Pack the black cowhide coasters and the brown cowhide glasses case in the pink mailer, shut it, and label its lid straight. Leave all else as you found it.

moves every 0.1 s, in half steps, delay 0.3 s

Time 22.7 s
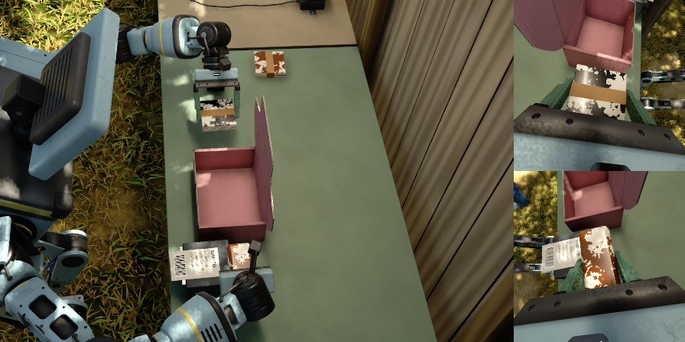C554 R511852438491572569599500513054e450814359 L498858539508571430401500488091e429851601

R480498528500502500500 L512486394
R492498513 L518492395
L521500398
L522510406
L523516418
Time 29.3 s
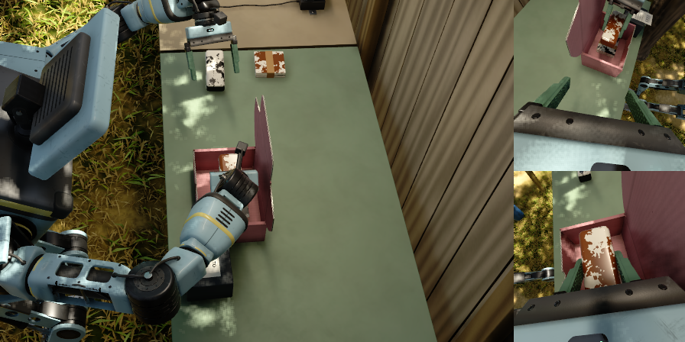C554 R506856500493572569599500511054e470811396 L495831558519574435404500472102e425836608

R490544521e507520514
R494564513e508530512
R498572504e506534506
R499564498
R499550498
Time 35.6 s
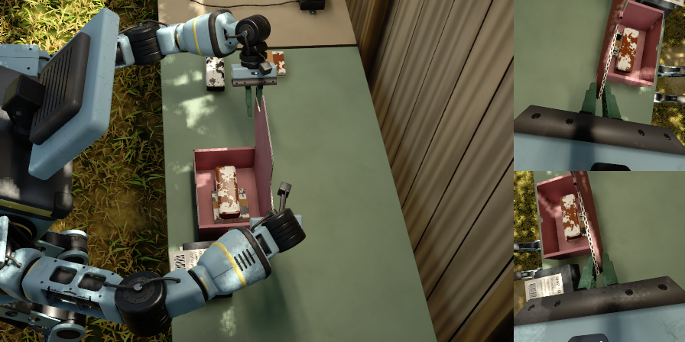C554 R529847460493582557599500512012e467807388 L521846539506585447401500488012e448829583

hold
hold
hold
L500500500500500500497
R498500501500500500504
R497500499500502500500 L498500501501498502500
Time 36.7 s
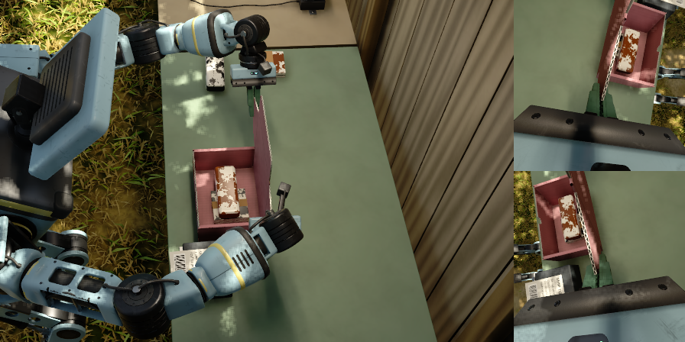C554 R529846460496582557600500506003e466807386 L521846539509585448401500483002e447830585

R483500507500536500500e477472472 L485500491501462502500
R481498508500536500500e476466478 L485500491501462502500
R482498509500536500500 L486500490498462501500
R482498509500536500500 L486500490498462501500
R483498511502536499500 L487500487500462500500
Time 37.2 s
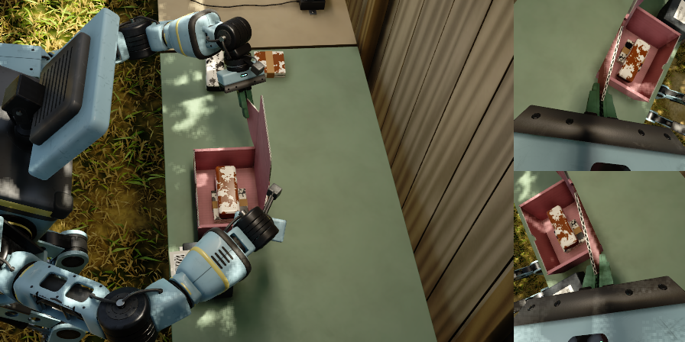C554 R524847460515582555597500474003e460801377 L517846537525585454412501453003e441834593

R483498511502538499500e488484493 L487498487500462500500
R484498513500538500500e495494496 L488498486500464500500
R484498513500536500500e502504499 L488500486500464500500
R485498514501536497500e505506504 L490500485500462500500
R488500515501536497500e508506509 L490500485499462498500
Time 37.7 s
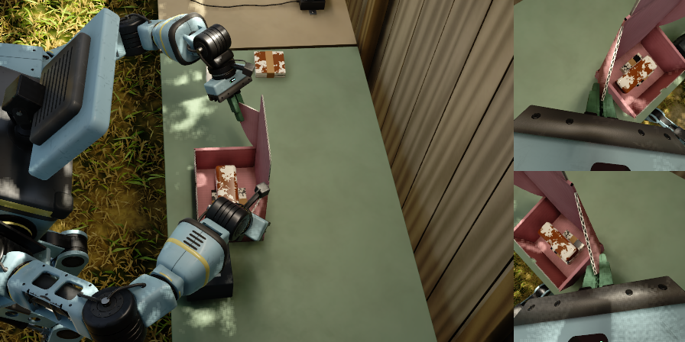C554 R520847462533582547582500442003e456795374 L513846534540585465433500425003e438835597

R488498515502536496500 L490500485499462498500
R487498516501536494500e510492522 L492500484499464498500
R488498518501536494500e514498525 L492502484499464496500
R489500517501536494500 L492502484499464496500
R489500517503536493500 L492502484498464494500
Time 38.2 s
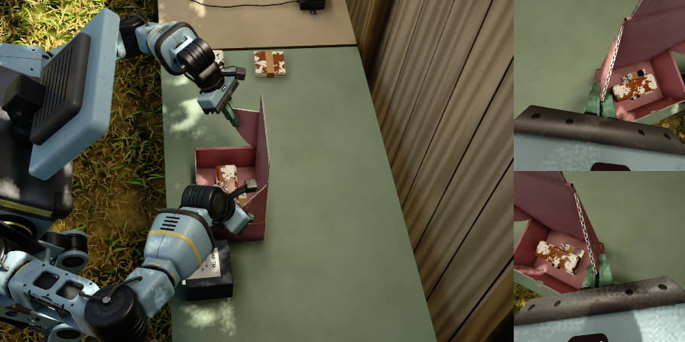C554 R516847465548581533557500418003e458795377 L510846530551584480463501407003e439834595

R488502518503536491500 L492504484499464491500
R488502518504536488500 L492506484498464489500
R489504517504534488500 L492506484497464488500
R489506517506532484500e512486547 L492510484499468484500
R487512513506530480500 L490512485499470479500
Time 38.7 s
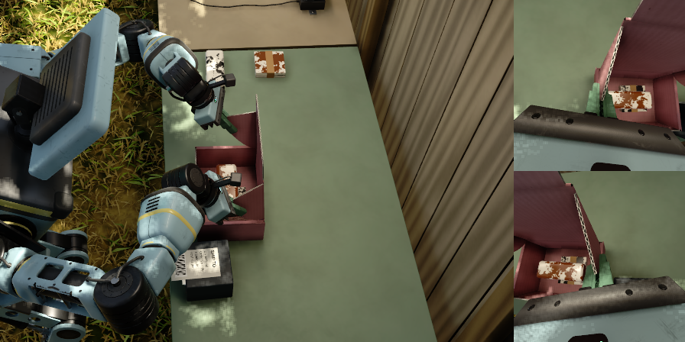C554 R513848470562577516526499404003e461793386 L508847526560580499497501400003e443834590

R485514510507522474500 L487516487500478474500e504500495
R483520507505512468500 L486520493501486468500e495492510
R484522501504502466500 L484522498506496465500e489490519
R483524497501496466500 L484524501509504466500e484500523
R485524495500492467500 L486524504510508467500e481514522
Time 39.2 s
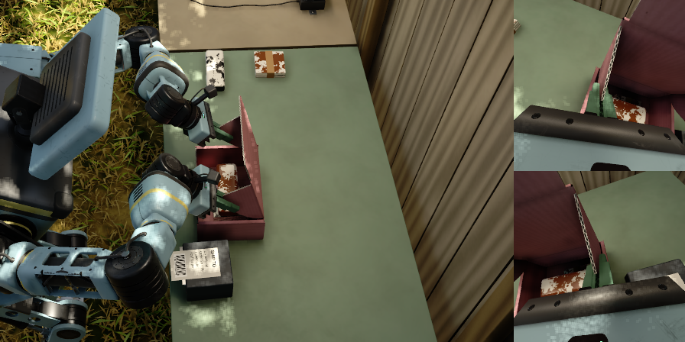C554 R509852472579561504504502400003e465792397 L505851522575565513520497402003e445835587

R488524496499490469500 L488522503511508469500e486498519
R491520497498492475500 L492516498510508475500e498452508
R493514497499494484500 L496510498508506483500e508412497
R494508499500496493500 L498506501505502492500e507424493
R496504501501496497500
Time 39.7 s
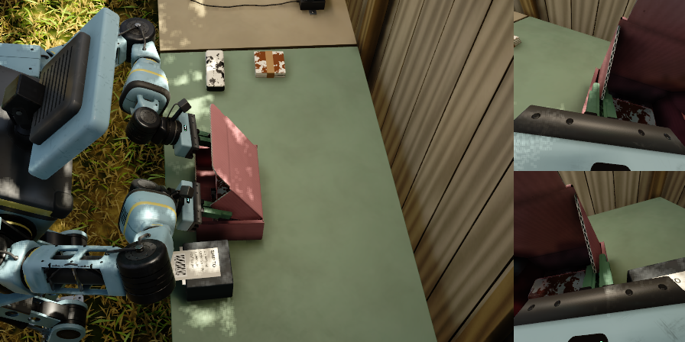C554 R506857471593534509510500400003e468798401 L501857523591539511513498401003e441832593

hold
hold
hold
L503498501503500501540
L503498501503500501540
L502498499501498502540
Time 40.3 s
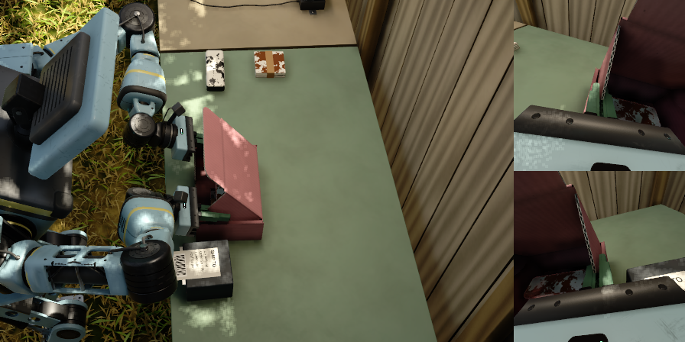C554 R506858471595531511511500401002e469799402 L500858523593536510511499401003e442823592

L501500497500498500537
hold
hold
hold
hold
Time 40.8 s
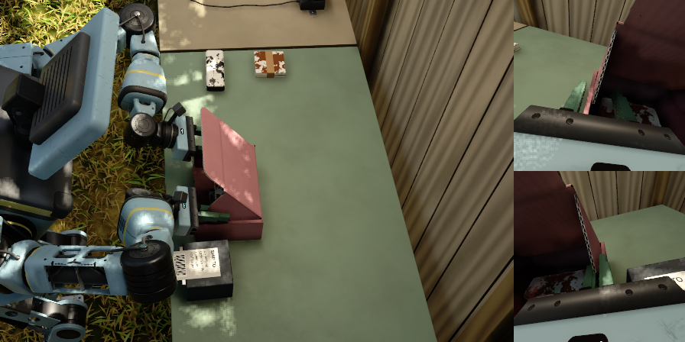C554 R506858471595531511512500401002e469799402 L501858523593536511512500401061e442823592

L494496499
L483492499
L467484497501502502500e497486502
L450472497504504502500e496474501
L457456500510508508500
L484442508519514514500
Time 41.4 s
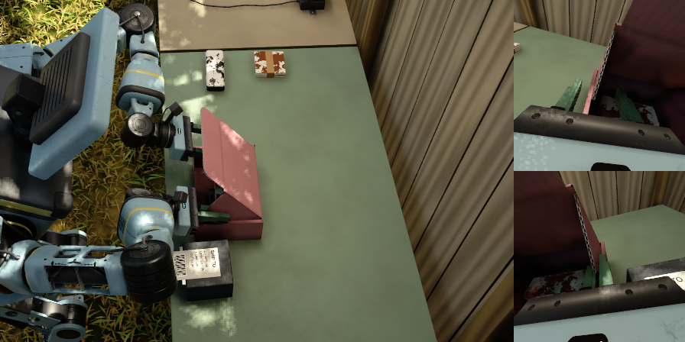C554 R506858471595530511512500401002e469799402 L497856522593536510511500401062e442822592

L503436512523520516500
L502440511524522515500e459440529
L494446506526524514500
L488452503528524513500
L482454502527524511500
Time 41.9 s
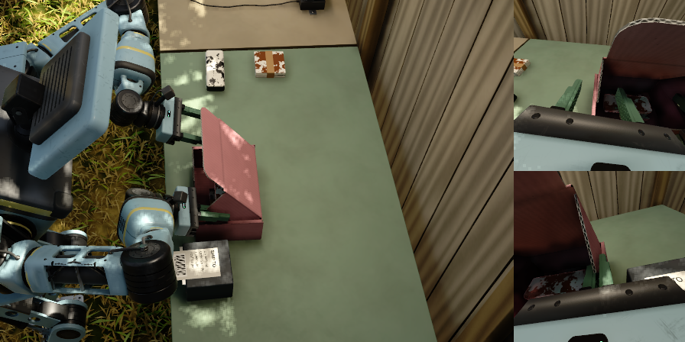C554 R506858471595530511512500401002e469799402 L492842524589545504496517401062e435808598

L479456501527524511500
L479456501527524511500
L481456503525524510500e475480509
L479458501525524510500e482490509
L481458503527524511500e491496504
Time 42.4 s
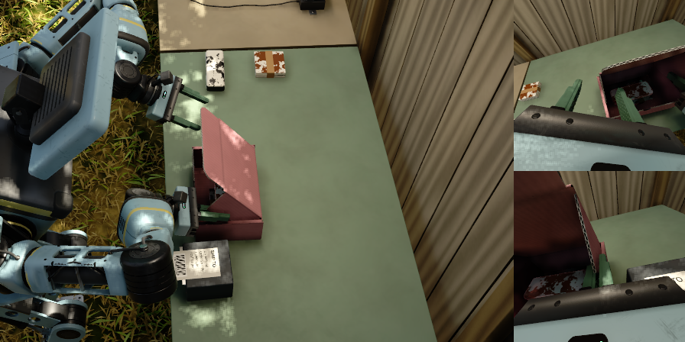C554 R506858471595530511512500401002e469799402 L487829525584554496471539412062e426798602

L481458503528524510500e494496502
L479458501528524510500e501496497
L484460498527524511500e507496493
R500502500501500502500 L495464492525526510500
L505468482525526510500
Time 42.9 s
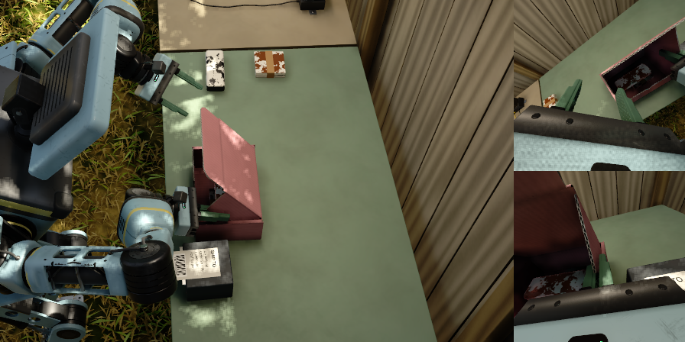C554 R506858471595530511512500401002e469799402 L482817526577563493449554433062e423796604

L516470473524526508500
L525476465524528508500
L533480459524528508500
L540482455522528507500
L540482452522528507500
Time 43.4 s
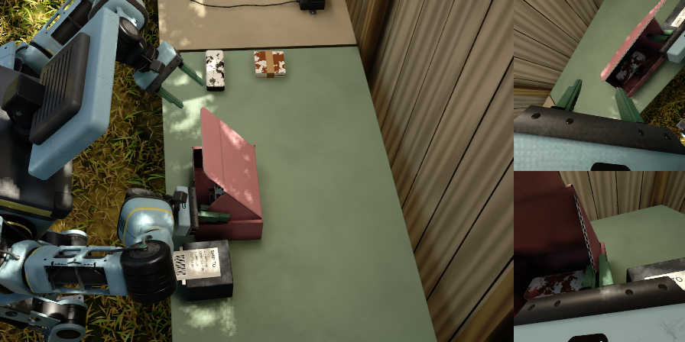C554 R506858471595530511512500401002e469799402 L484809520569572490431561462062e428791597

L540482455522528507500
L540482455523528509500
L540484455522528507500
L541488454523530506500
L537516466518524505500
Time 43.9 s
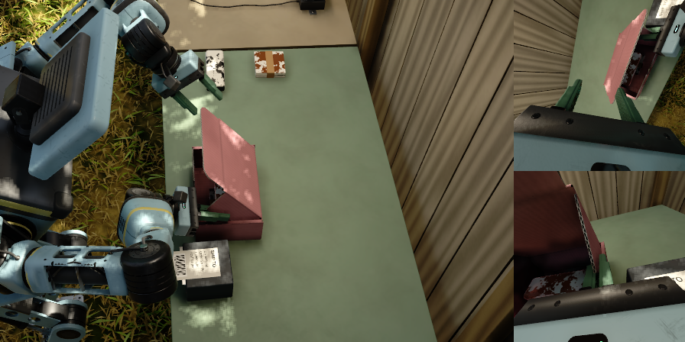C554 R506858471595530511512500401002e469799402 L495804508560579488420560495062e437787582

L528562481509512503500e518520488
L508586495503504501500
L477578498
L463570498
L466568499
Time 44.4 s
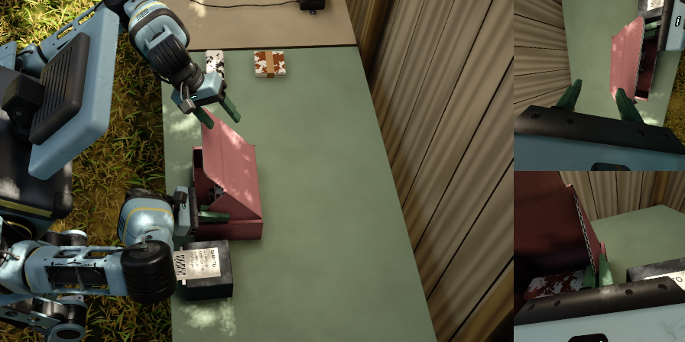C554 R506858471595530511512500401002e469799402 L502813500554583489418556516062e443789574

L483574499501500502500
L503574501502500503500
L520566501503500512500
L530558502504500521500
L532552508506500527500
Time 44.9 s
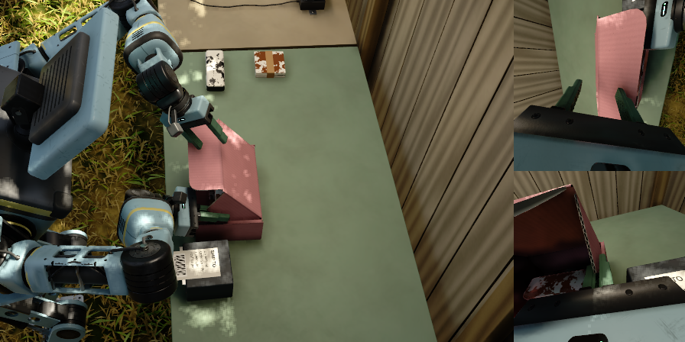C554 R506859471595530511512500401002e469800402 L496831500554583489418555516062e445797579

L529548515507500529500
L521538517505500523500
L515526516504500517500
L509514511502500511500
L506506506
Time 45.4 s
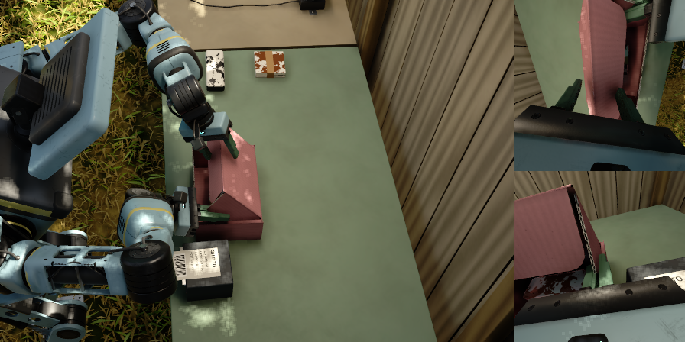C554 R506858471594531511511500401003e469799402 L502843502534594493408535519063e449803574

hold
hold
R500500500502498499517 L501500502499500498484
hold
R500500500500500500500
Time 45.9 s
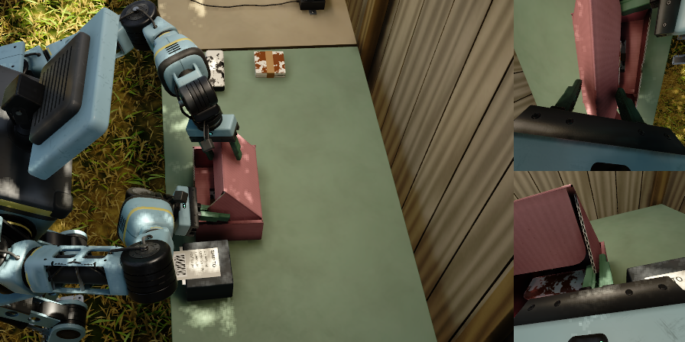C554 R506858471594531511511500401003e469799402 L503845503530595494407530519062e450804573

L500502500502500499497
hold
hold
R494498499
R482494498
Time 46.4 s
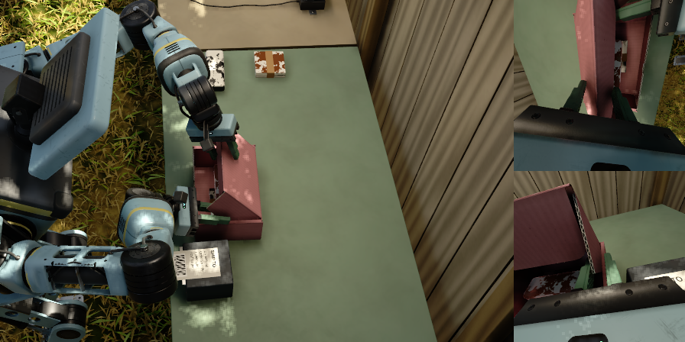C554 R506858471594531511512500401020e469799402 L503845503531595494407532519047e450804574

R462490496501502504500e496488505
R440490496499504513500e495482510 Le497494499
R427488495497508521500e495482510
R425490492496510527500e494480509
R443492475491508530500
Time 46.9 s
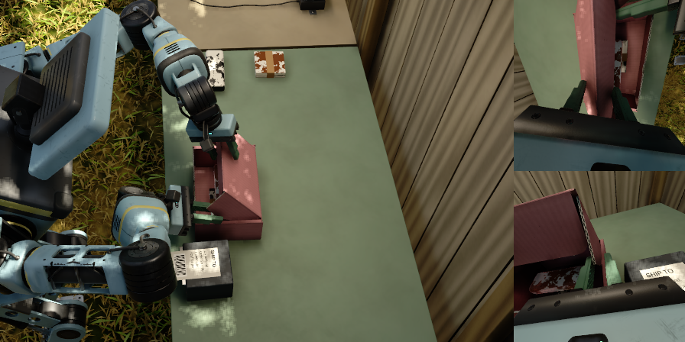C554 R498857470593535510510500401020e468797402 L503845503531595494407532519047e449803574

R474490453485506531500
R498488435481504534500
R504488430480500535500e466498405
R514490438480494528500e471514412
R532494450479484511500e476522430
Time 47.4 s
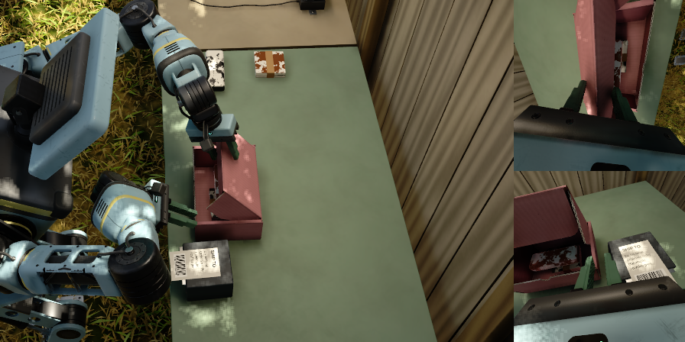C554 R486854461581559499505491401020e463791393 L503845503531595494407532519047e449803574

R545496466478476500500e483534442
R547498481480470492500e487534454
R544498490482468488500
R539498494484468487500
R532498494484468487500
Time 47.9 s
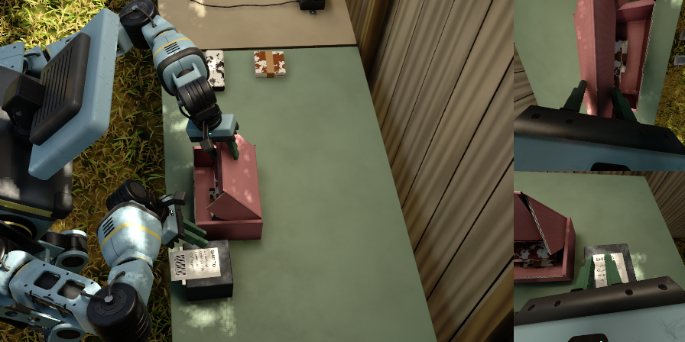C554 R495852449575566499523473406020e457798374 L503845503531595494407532519047e449803574

R526498495483468485500
R521500499483468485500
R516500499482468488500
R512500500482468488500e480524465
R509498499484468487500e478528467
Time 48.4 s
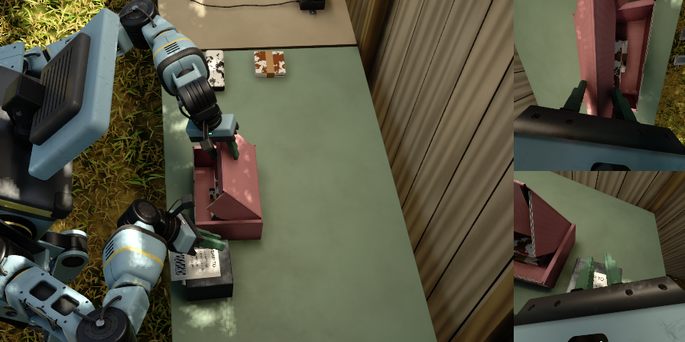C554 R503851448581556514544455422020e453802365 L503845503531595494407532519047e449803574

R507500500484468487500
R506500501484468487500
R501502502482468488500e477524472
R500500500482468488500
R501500502485468488500
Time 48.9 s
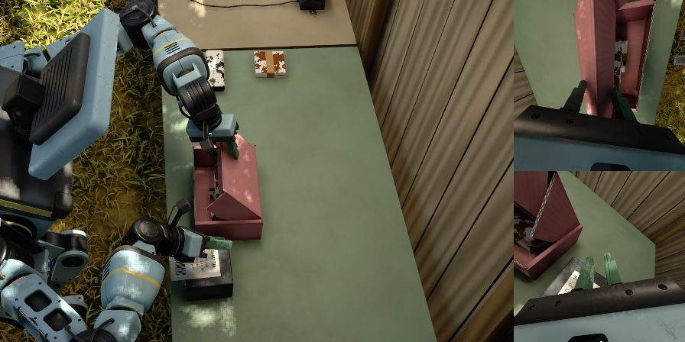C554 R506851448581550530557438446020e447807357 L503845503531595494407532519047e449803574

R499500503485468488500
R497502502482468488500e477518479
R498502501484468487500
R498502501484468487500e479514483 L497504499500500500500
R500500500484468487500e481512486 L491512501499500496500
